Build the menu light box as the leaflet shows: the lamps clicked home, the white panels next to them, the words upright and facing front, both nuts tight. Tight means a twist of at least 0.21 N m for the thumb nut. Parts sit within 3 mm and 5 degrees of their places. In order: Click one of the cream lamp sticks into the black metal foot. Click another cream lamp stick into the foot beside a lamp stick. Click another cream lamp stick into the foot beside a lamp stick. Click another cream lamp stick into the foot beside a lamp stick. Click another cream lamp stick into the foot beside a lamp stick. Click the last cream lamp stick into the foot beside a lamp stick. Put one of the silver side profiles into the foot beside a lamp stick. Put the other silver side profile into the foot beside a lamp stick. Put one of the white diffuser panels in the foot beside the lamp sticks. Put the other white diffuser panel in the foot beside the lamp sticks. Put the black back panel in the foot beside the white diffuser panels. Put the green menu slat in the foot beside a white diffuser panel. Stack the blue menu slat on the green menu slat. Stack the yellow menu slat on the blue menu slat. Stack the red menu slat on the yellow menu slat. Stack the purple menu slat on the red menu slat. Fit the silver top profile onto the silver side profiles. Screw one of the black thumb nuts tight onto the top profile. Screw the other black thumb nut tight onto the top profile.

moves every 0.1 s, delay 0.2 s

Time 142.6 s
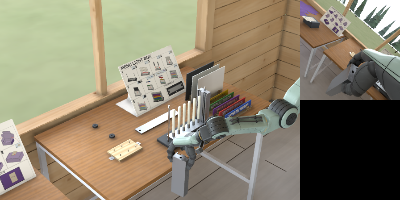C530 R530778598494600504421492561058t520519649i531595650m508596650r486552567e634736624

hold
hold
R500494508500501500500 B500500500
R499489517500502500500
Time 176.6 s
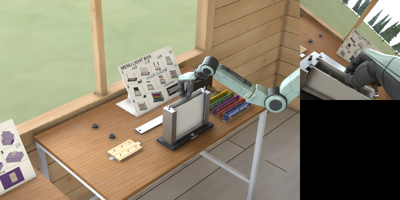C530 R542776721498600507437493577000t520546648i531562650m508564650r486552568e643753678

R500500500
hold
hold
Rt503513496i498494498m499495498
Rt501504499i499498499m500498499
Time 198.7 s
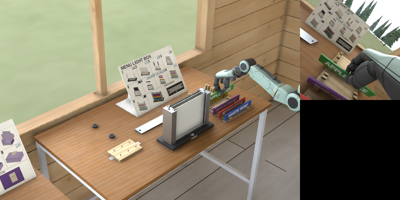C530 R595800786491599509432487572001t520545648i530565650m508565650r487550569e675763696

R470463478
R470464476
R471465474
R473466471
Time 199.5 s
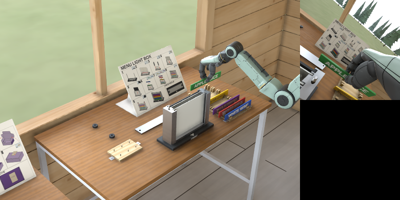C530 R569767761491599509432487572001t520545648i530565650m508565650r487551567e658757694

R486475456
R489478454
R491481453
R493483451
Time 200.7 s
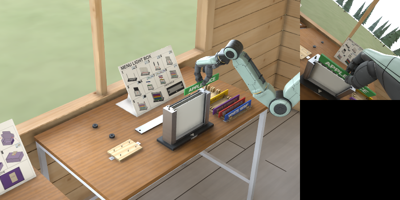C530 R560746711491599509432487572001t520545648i530565650m508565650r487551567e647755675

hold
hold
R500500500
R500505500e500505500
R500513500e500513500
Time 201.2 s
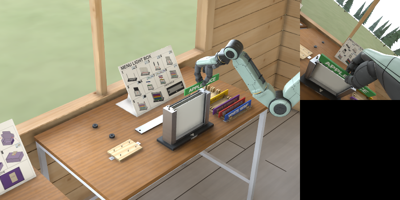C530 R560746710492599509432488572001t520545648i530565650m508565650r487551567e647755675

R500520500e501520500
R500524500e502522500
R500525500e503523500
R500523500e502522500
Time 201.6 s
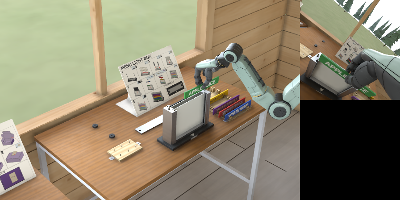C530 R560753710492599509432488572001t520545648i530565650m508565650r487551567e647763674

R500520500e500521500
R500516500e498519501
R500509500e496514501
hold
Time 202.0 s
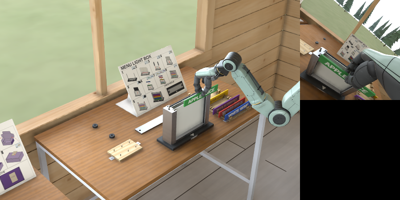C530 R560764710492599509432488572001t520545648i530565650m508565650r487551567e647772674

hold
hold
hold
hold
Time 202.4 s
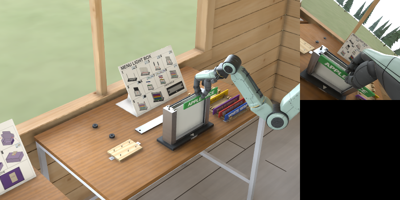C530 R560764711492599509432488572001t520545648i530565650m508565650r487551567e646774675

R492496502499499500500
R483492505498498500500
R476493508498497500500
R474497510498496500500
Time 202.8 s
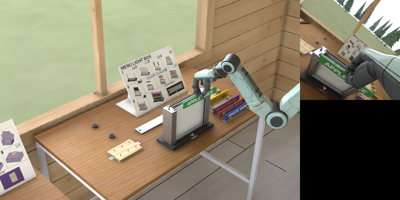C530 R557763711492599507431489571001t520545648i530565650m508565650r487551567e643771676

R482504508
R492509504
R499507501
hold
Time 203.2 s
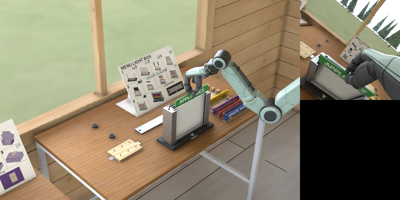C530 R548764715492600505428491569001t520545648i530565650m508565650r487551567e639768679

hold
hold
hold
R500500499
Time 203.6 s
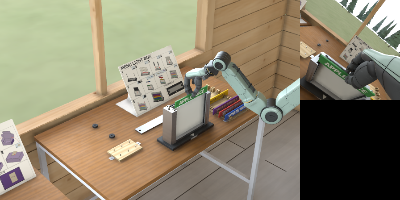C530 R549765715492600505428490569001t520545648i530565650m508565650r487551567e640768679

hold
R499500499
Rt500512497i500495499
R500500500
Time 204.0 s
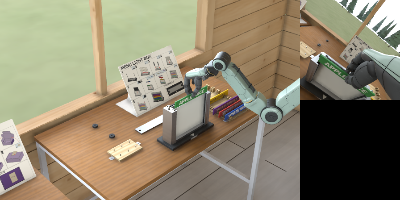C530 R548765714492600505428490569001t520545648i530565650m508565650r487551567e640768678

hold
hold
R500501500498500500500
R500503501497501500500
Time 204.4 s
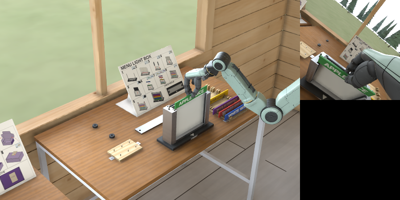C530 R548765714492600505428490569001t520545649i531565650m508565650r487551567e640769678

R501504501
R501505500
R500506500
R500506500
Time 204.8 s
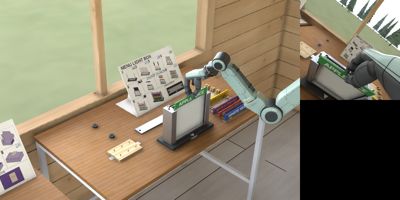C530 R549767715492600503429492570001t520545649i531565650m508565650r487551567e641769679

R500506500
R500506500
hold
hold
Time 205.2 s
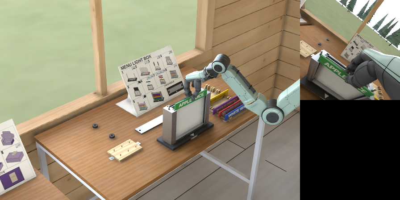C530 R549769715492600503429492570001t520545649i531565650m508565650r487551567e642770679

hold
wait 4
R500504501504500504500t500506498i499497499m500497498
R500507501508500508500t501500500i500499500m500499500
R501508500511501511500t500499500i500501500m500501500
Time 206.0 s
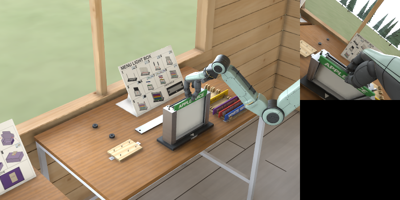C530 R548770715491600503429491570002t520545649i531566651m508565650r487551567e644771678

R502507499513501514500
R502507499514501514500t500500499i500502500m500501500
R502506499514501513500m500502500
R502505499514501513500t500498499i500505500m500505500r500500501
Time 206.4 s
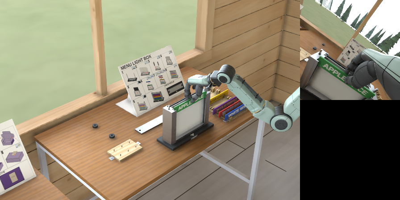C530 R548773715472593523434464566007t520541649i531567651m508566650r487551567e657780672

R502505498514502514500t500497500i500506500m500506500r500498506
R502504498514502514500t499498499i500504499
R503504497514501513500r500499507
R503505497515501513500r500499506
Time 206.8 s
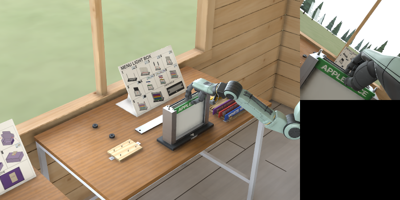C530 R548774715457581539444442559016t520537649i531572651m508571650r487550571e670785667

R503505497514501513500t499502500r500499505
R502505498513501512500i499500500r500499503
R502505498512501511500t500503500
R501505498511501510500r500500501
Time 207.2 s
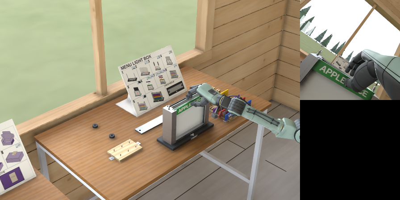C530 R549774714443559557460420544017t519536649i531573650m508573650r487548579e680788665

R501505499511501510500t500503500
R501506500511501510500
R500507500511500510500
R499507500511500510500t500502500
